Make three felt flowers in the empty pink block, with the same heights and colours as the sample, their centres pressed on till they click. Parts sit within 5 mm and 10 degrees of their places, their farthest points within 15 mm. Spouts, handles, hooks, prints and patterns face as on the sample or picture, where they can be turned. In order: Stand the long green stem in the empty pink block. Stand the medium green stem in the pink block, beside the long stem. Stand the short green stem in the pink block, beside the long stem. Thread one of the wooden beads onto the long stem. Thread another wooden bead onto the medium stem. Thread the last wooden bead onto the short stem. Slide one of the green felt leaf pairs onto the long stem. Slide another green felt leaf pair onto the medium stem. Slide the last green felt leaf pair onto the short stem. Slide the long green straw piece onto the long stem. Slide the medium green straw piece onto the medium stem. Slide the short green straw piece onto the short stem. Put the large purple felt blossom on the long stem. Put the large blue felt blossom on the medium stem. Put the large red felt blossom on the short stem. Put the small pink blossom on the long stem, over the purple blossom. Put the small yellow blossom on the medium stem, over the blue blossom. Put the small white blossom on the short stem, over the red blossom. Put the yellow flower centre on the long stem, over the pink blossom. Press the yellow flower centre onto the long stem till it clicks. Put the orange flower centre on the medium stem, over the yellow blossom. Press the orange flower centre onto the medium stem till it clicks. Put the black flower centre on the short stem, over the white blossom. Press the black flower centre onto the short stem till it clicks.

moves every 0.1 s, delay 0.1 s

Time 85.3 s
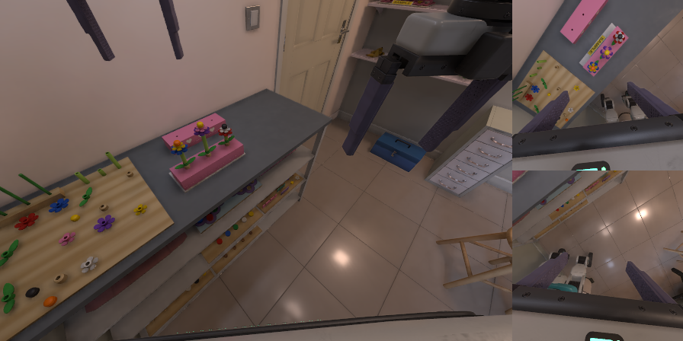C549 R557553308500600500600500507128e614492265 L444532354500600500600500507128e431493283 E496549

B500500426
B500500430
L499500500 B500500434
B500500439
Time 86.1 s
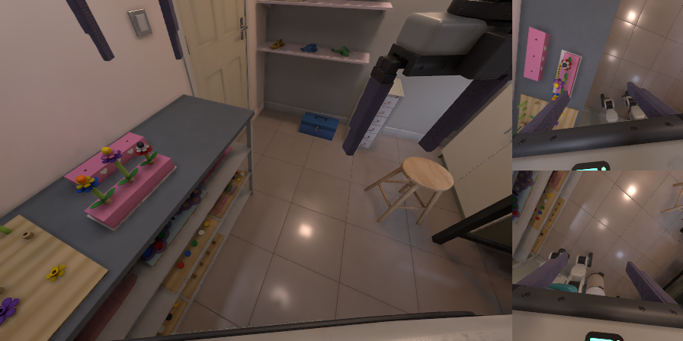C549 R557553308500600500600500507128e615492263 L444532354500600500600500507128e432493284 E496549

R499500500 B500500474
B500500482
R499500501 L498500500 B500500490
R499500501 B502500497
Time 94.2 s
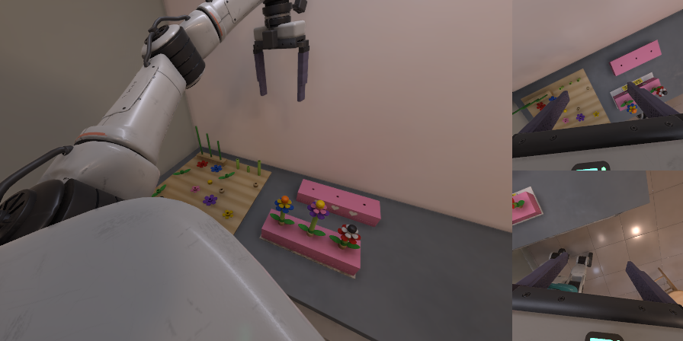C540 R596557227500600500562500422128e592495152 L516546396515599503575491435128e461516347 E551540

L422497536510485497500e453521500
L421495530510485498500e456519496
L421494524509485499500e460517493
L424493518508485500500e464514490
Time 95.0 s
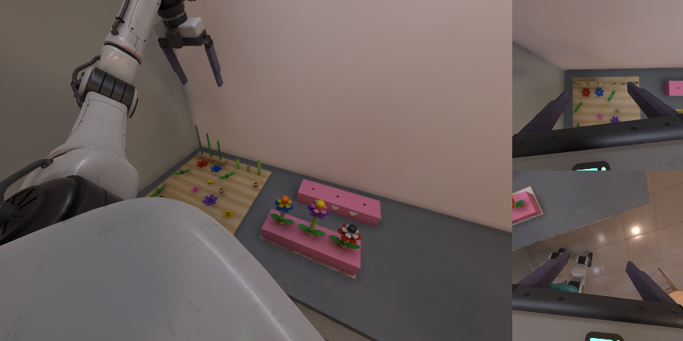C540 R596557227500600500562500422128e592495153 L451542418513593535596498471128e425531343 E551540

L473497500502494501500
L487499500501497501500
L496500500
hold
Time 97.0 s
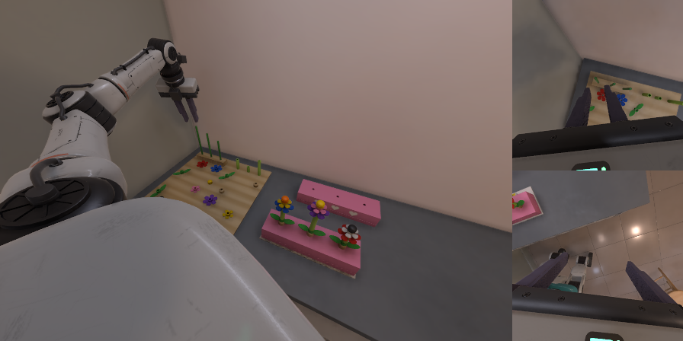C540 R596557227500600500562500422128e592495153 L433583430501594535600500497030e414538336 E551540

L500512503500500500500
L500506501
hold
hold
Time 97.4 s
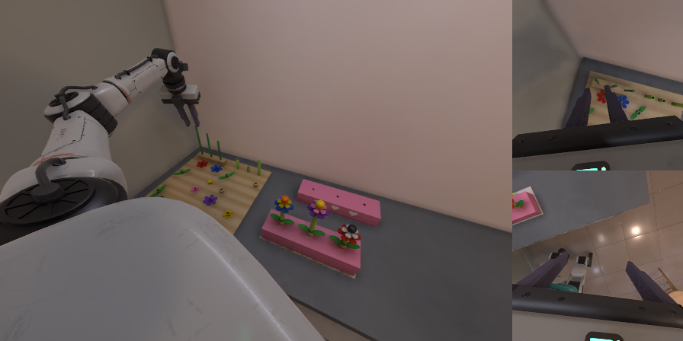C540 R596557227500600500562500422128e592495153 L433587432501594535600500497030e414539337 E551540

L500504503
L500511506
L500521509499500500500
L500527510
L501530511
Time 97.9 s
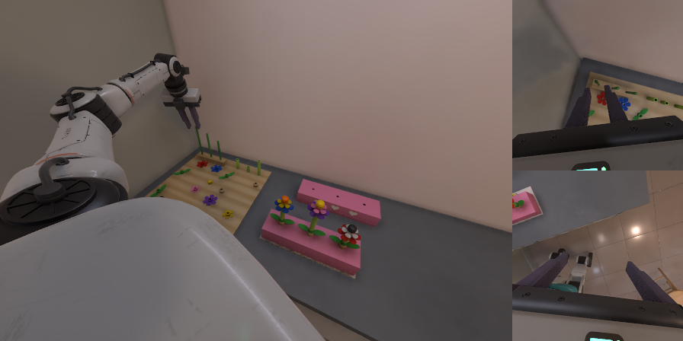C540 R596557227500600500562500422128e592495153 L432592434501594534600500497030e416539338 E551540

L500529511
L500526510
L500523508
L500518507
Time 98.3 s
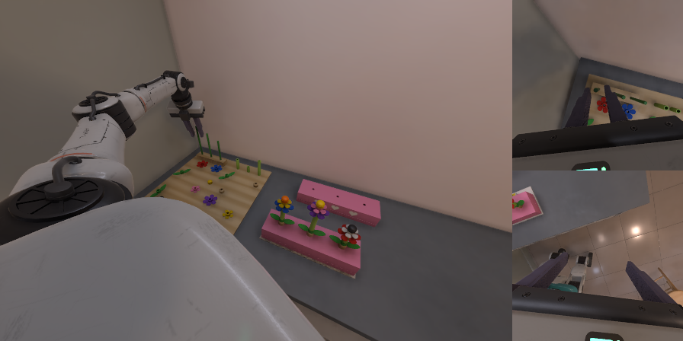C540 R596557227500600500562500422128e592495153 L433605438501594534600500497030e422542341 E551540

L500514506
L501510504
L500506502
L500503501
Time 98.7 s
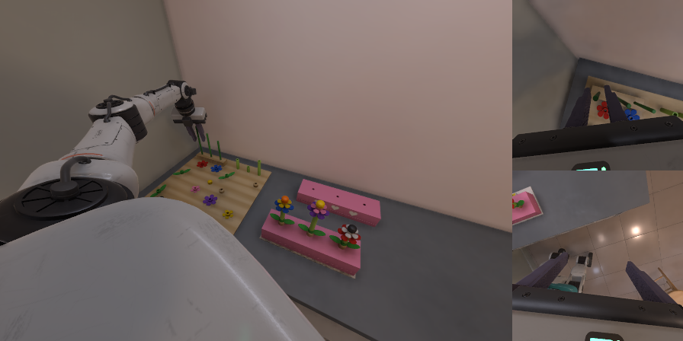C540 R596557227500600500562500422128e592495153 L433611441501594534600500497030e426544343 E551540

hold
hold
L500499500500500500470
hold
L500500500
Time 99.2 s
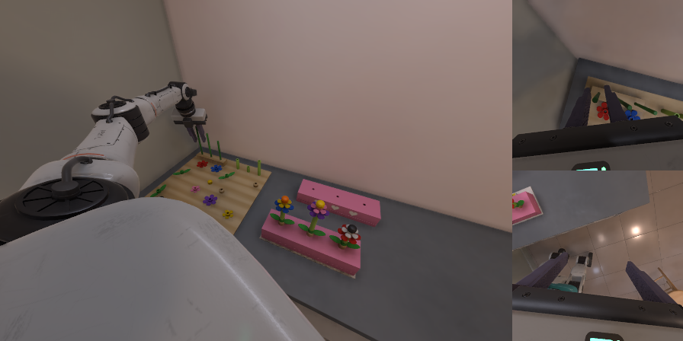C540 R596557227500600500562500422128e592495153 L433612441501594534600500497030e426545343 E551540

hold
hold
hold
hold
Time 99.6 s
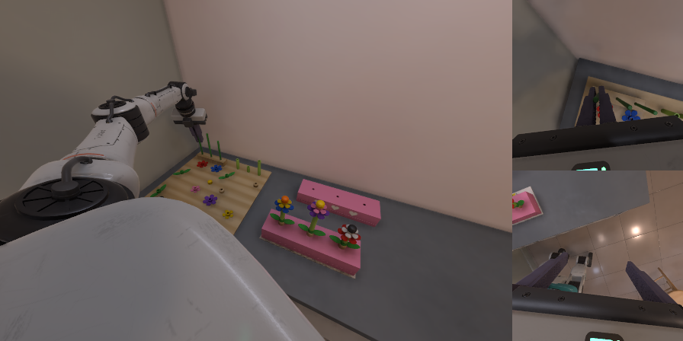C540 R596557227500600500562500422128e592495153 L433612441501594534600500497007e426545343 E551540

hold
L500493500
L500484500
L500473499
L500466499
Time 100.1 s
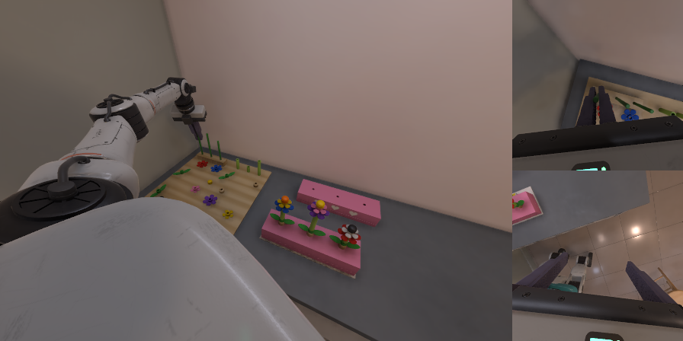C540 R596557227500600500562500422128e592495153 L433607441501594534600500497007e426544343 E551540

L502459499500501500500
L505453498500502500500
L510450495500504501500
L516449491500505501500
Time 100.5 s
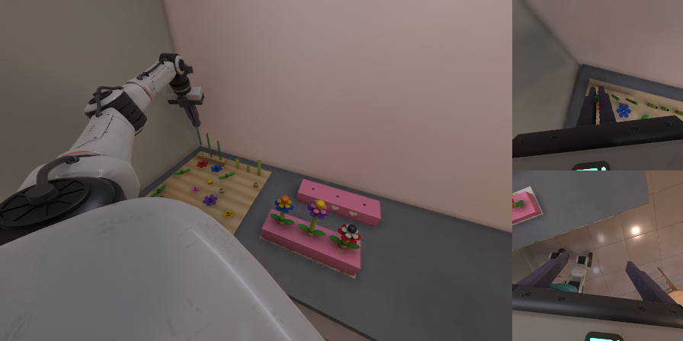C540 R596557227500600500562500422128e592495153 L434588440502594534600500495007e426540344 E551540

L524452487500506500500
L530458484500506500500
L537465481500506500500
L542471478499507500500
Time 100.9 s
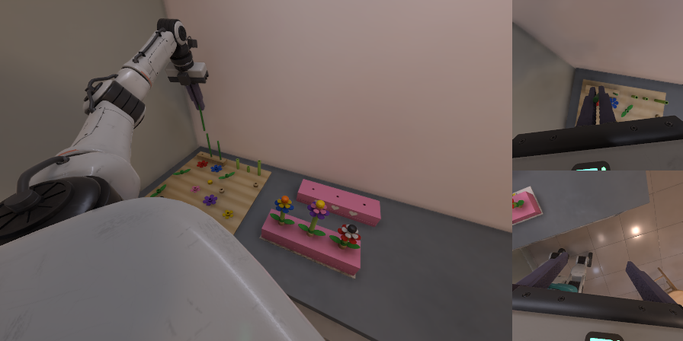C540 R596557227500600500562500422128e592495153 L445568434504594534599500486007e427536344 E551540

L546478476499508500500
L549485475499508500500e503497500
L549491474500508500500
L550496473499509499500
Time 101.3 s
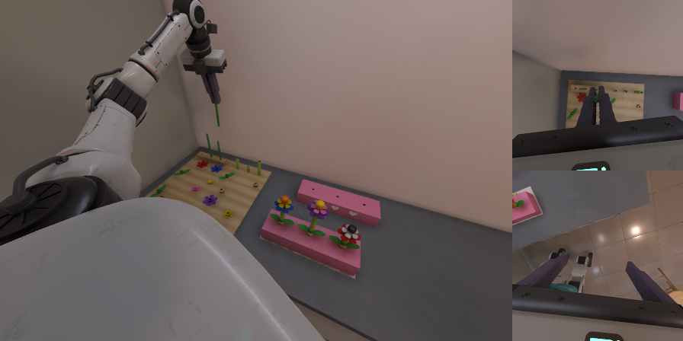C540 R596557227500600500562500422128e592495153 L465560424507594534597501475007e429535344 E551540

L551501473499509499500
L551505473499509499500
L550508473499509499500
L549509474499510500500
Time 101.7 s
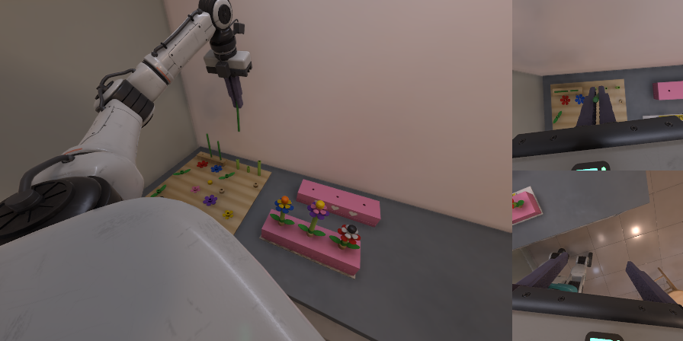C540 R596557227500600500562500422128e592495153 L487560412512594532593501463007e432536346 E551540

L550511474500510500500
L550513474500509499500e517501505
L549515474499509499500e518501505
L548515474499509500500e519502504
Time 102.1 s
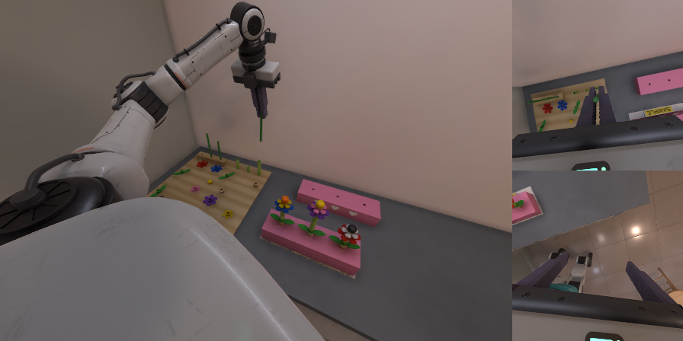C540 R596557227500600500562500422128e592495153 L509565400517594530587501450007e438536348 E551540

L548517474500509500500
L547517475500509500500
L547518475500508499500
L547519475500508499500
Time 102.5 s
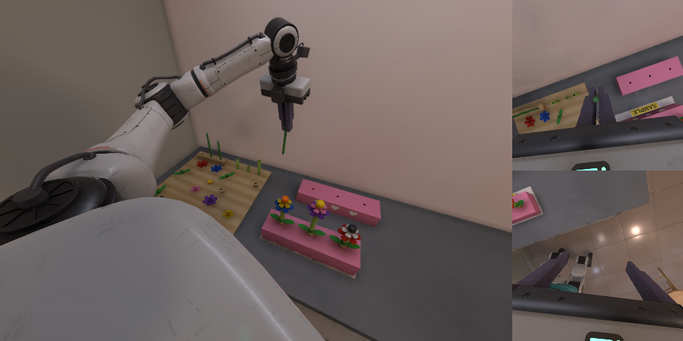C540 R596557227500600500562500422128e592495153 L530572389520594527579501439007e448538350 E551540

L547520475500508500500
L547520475500508500500
L547520475500507499500
L546520476500506499500e533504497
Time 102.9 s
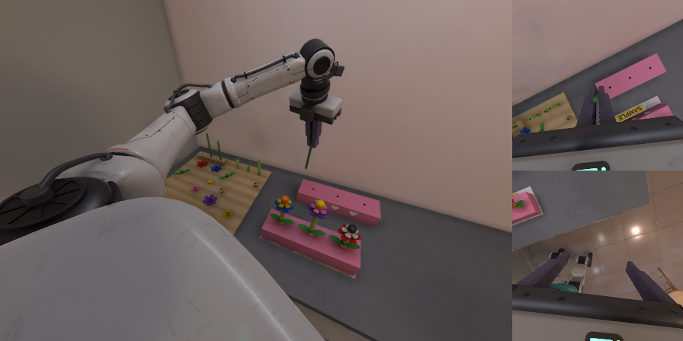C540 R596557227500600500562500422128e592495153 L550581378523594525571501430007e462541350 E551540

Re500500500 L545520476500506500500
L544519477500505500500
L538519480500504499500
L529518484500503499500
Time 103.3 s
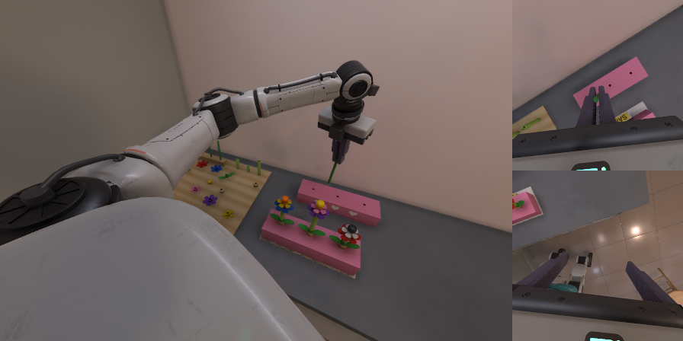C540 R596557227500600500562500422128e592495153 L570590368525594522566501425007e478542348 E551540

L519513490500502499500
L510511495
L504506498500501500500
L501502499500501500500
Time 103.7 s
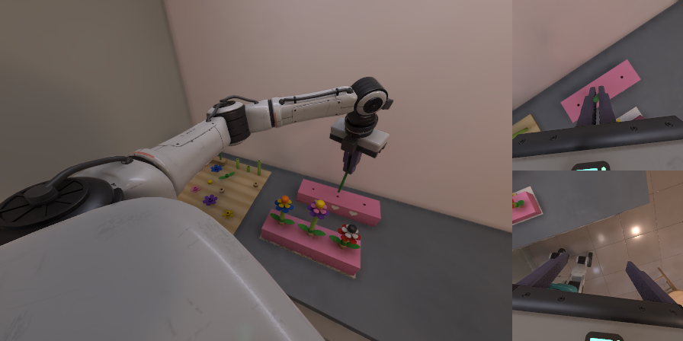C540 R596557227500600500562500422128e592495153 L577596364526594522564500423007e485545346 E551540

hold
hold
L500504502
L501508503
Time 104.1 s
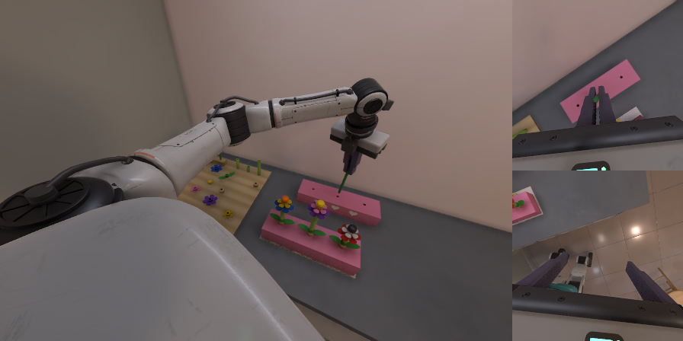C540 R596557227500600500562500422128e592495153 L577596364526594522563500423007e485546345 E551540

L502511502499500499500
L501511501
L500510501
L500509500
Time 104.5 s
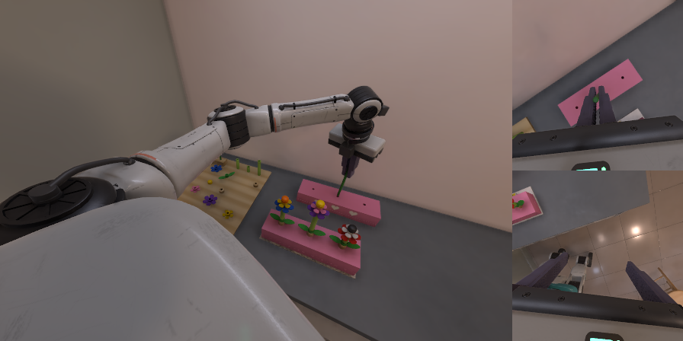C540 R596557227500600500562500422128e592495153 L577600365527594521563499423007e485548345 E551540

L500511500
L500514500
L500518500
L500522500500500501500
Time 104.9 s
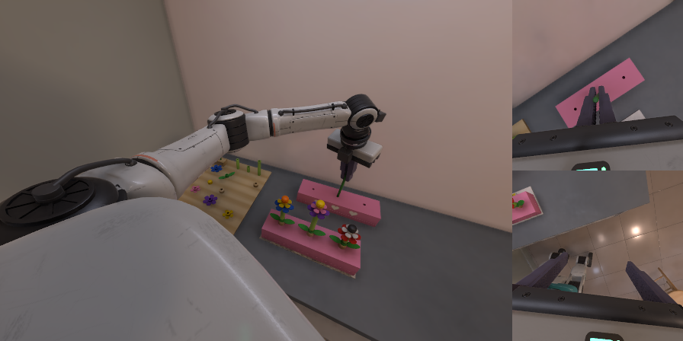C540 R596557228500600500562500422128e592495153 L578605365527594521563499423007e485550345 E551540

L499521500
L499515500
L499509500
hold
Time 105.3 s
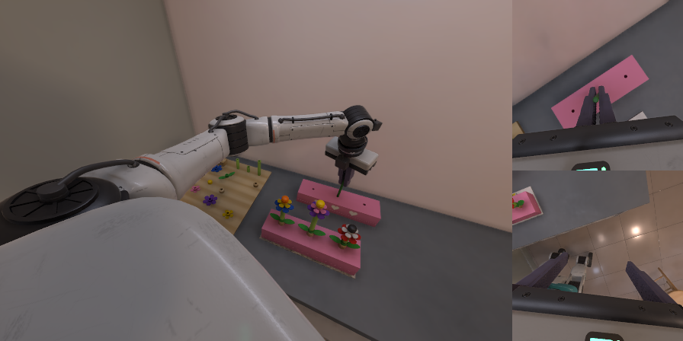C540 R596557227500600500562500422128e592495153 L578610365527594521563499422007e485553345 E551540

hold
L499503500
L499501500500500501515
L499500500
hold
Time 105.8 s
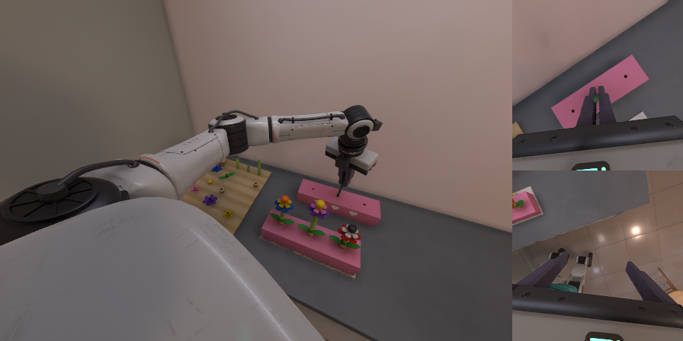C540 R596557227500600500562500422128e592495153 L578610365527594521563500422007e485553345 E551540

hold
hold
hold
L500499499
L496495496
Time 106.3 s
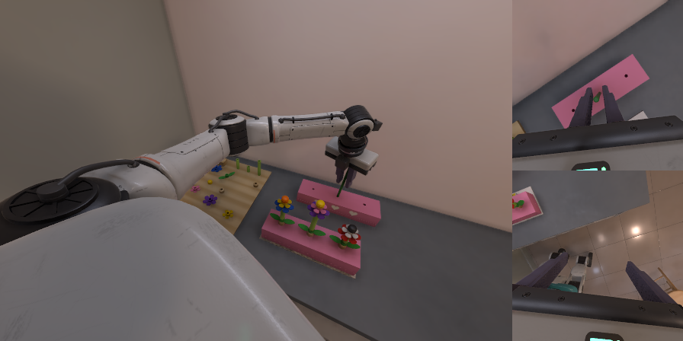C540 R596557227500600500562500422128e592495153 L577610365526594521563500422022e485553345 E551540

L492488493
L486481490500499500500
L480475488499498500500
L472472495499497500500
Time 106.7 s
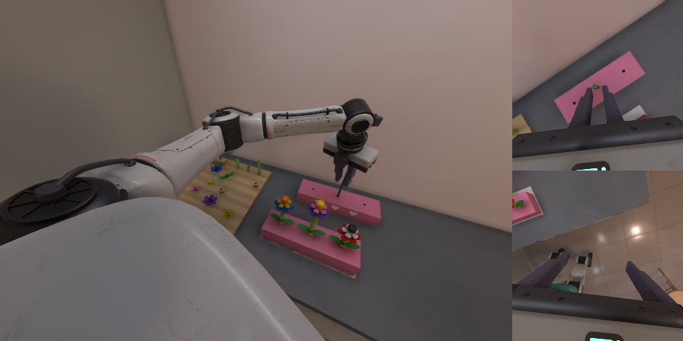C540 R596557227500600500562500422128e592495153 L573604361526594522564500423022e481551346 E551540

L465471506500495500500
L458477516500493500500
L454483523499491500500
L451489527499490501500
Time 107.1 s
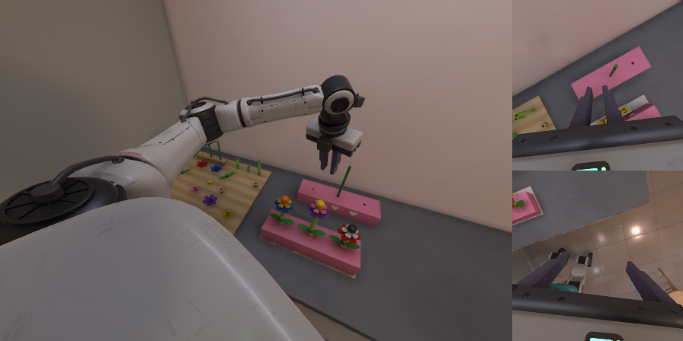C540 R596557227500600500562500422128e592495153 L557593365525594524570499429022e469547349 E551540

L451492528500489501500e460492501
L450495528500489501500
L450495529500488501500
L450497528500488501500
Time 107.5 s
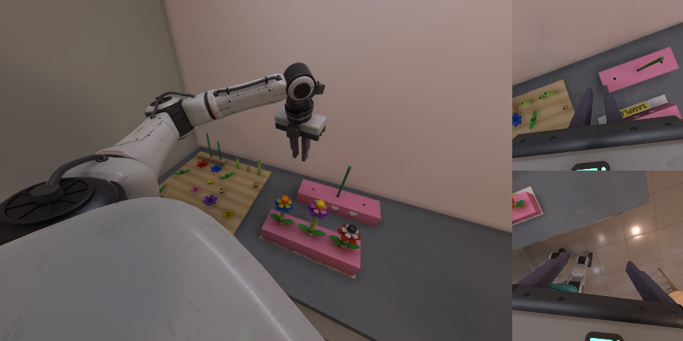C540 R596557227500600500562500422128e592495153 L535590377521594527581499441022e451545350 E551540

L451498528500487500500
L450499528500487500500
L450499528500487500500
L450500528500486501500
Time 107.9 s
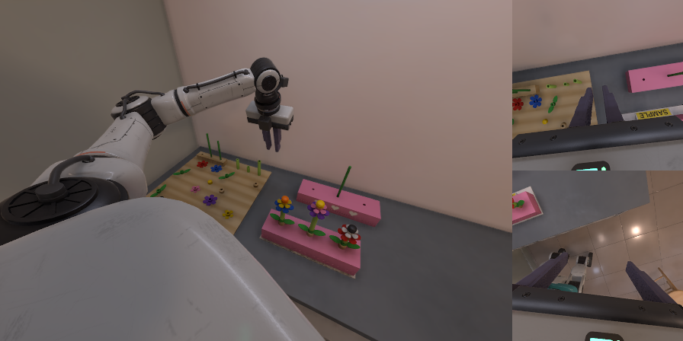C540 R596557227500600500562500422128e592495153 L513589389515594531591499458022e435543347 E551540

L450501528500486501500
L450501528500487500500
L450501528500487500500
L450502527500488501500
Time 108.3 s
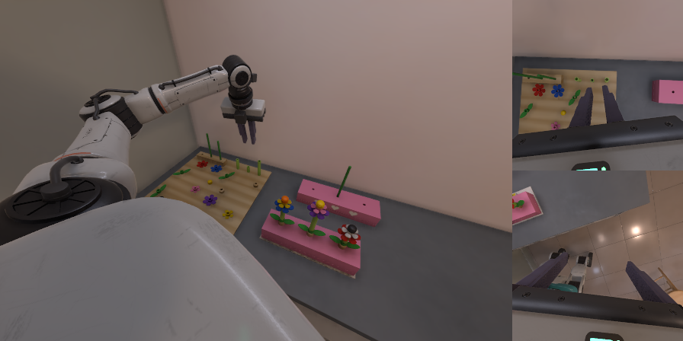C540 R596557227500600500562500422128e592495153 L491589402509594533597499477022e424542342 E551540

L450502527501488501500
L450502527501489500500
L449503527500490500500
L450504527500490500500
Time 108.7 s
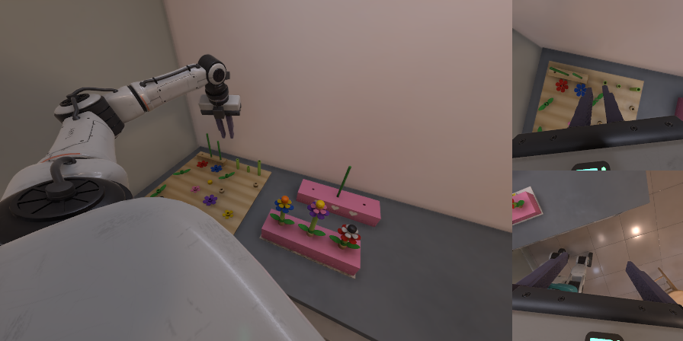C540 R596557227500600500562500422128e592495153 L470590413503594534600499494022e416540338 E551540

L453505525500491501500
L459505522501493501500
L467504518501495500500
L477504512
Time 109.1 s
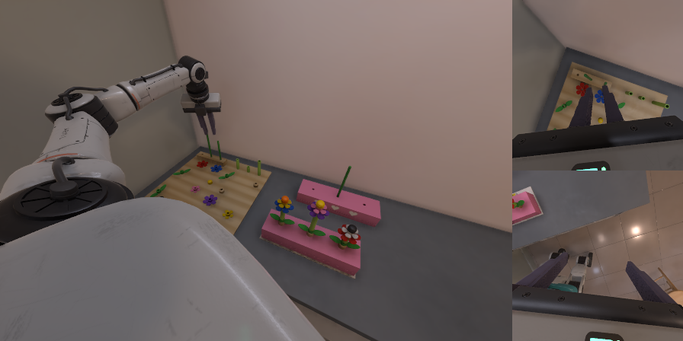C540 R596557227500600500562500422128e592495153 L450592424498594534600500506022e414539337 E551540

L487505507500499501500
L495504504500499501500
hold
L500500500
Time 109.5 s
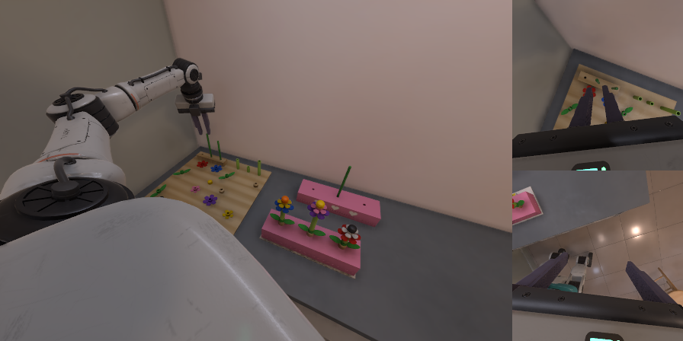C540 R596557227500600500562500422128e592495153 L445594427497594534600500508022e414539337 E551540

hold
hold
L500505503501500500500
L500511506
L500520508
